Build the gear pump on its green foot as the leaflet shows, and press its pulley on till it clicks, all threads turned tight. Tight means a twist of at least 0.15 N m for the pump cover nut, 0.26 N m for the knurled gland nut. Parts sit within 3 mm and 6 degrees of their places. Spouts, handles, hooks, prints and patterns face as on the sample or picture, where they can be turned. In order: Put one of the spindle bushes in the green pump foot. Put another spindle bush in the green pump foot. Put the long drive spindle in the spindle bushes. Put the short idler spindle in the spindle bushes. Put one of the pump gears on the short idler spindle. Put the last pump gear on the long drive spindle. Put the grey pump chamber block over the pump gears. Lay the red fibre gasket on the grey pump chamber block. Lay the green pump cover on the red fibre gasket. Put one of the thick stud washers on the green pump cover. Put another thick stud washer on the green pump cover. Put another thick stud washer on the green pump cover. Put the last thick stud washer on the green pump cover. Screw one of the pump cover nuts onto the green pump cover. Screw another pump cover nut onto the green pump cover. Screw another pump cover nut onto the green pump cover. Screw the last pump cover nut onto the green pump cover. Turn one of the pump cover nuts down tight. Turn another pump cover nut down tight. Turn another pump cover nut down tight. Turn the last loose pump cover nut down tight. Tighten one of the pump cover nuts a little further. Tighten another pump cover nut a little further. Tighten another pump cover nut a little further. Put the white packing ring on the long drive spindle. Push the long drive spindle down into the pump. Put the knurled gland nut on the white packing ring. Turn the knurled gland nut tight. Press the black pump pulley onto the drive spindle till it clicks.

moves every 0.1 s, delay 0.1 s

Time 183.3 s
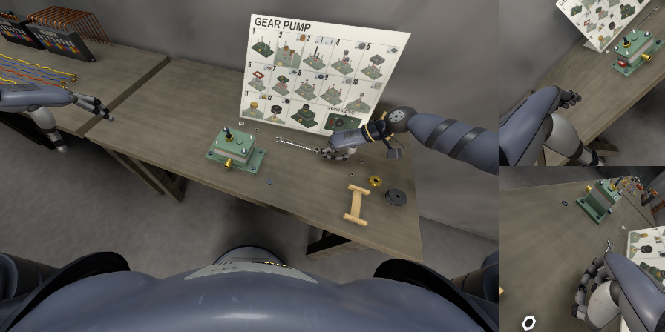C559 R575632338500600500402500521005t518532606i518561608m506544565r491541559l479540553e629558268 L401577322500600500448500415096t515512623i521394624m504394625r487393622l472396602e360544229 E501558

R495499500500502500500
R487496501501505501500
R476491503501506502500e498494506
R465487505501507502500e496494510
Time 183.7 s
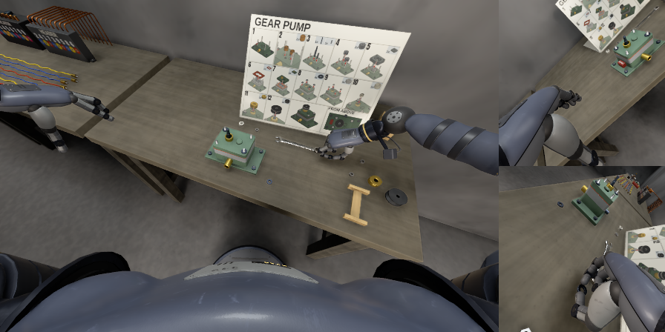C559 R567629339498600500404498528006t518532607i518561608m506545564r490541558l478541552e629557269 L401577322500600500448500415096t515512623i521394624m504394625r487393622l472396602e360544229 E501558

R456485506501507502500e493495515
R453484505501507502500
R452482505502507503500
R452481505502507503500
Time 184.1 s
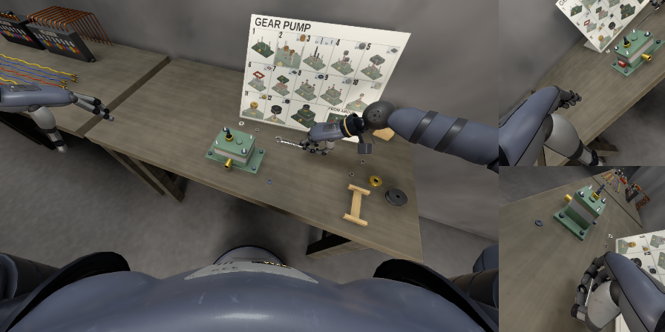C559 R547622342495600503407494537006t518532607i518561608m506545564r490541558l478541552e625555276 L401577322500600500448500415096t515512623i521394624m504394625r487393622l472396602e360544229 E501558

R453480505502507503500
R453479505502507503500
R453478505501507503500e482488525
R454477505501507502500
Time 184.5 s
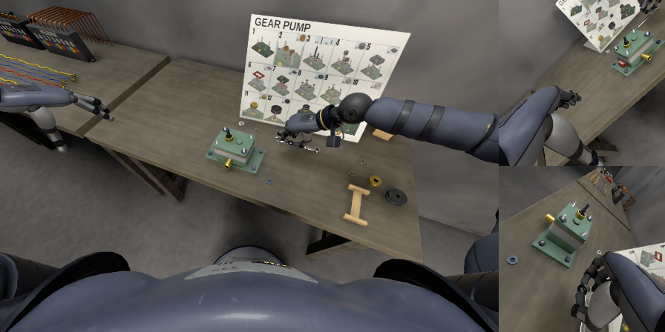C559 R526613344492599506412490546006t518532607i518561608m506545564r490541558l478541552e618552287 L401577322500600500448500415096t515512623i521394624m504394625r487393622l472396602e360544229 E501558

R454477506502506502500
R454478506502506503500
R456483506502507503500
R458492506502508502500
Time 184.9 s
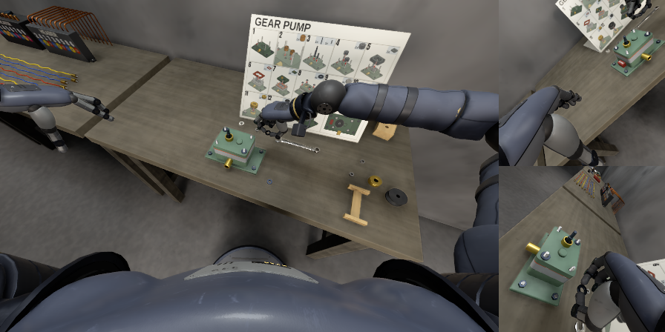C559 R509605347490599509416486553006t518532607i518561608m506545564r490541558l478541552e607549298 L401577322500600500448500415096t515512623i521394624m504394625r487393622l472396602e360544229 E501558

R468504504502507502500
R484514502501505502500e488510508
R497515500
R501507499
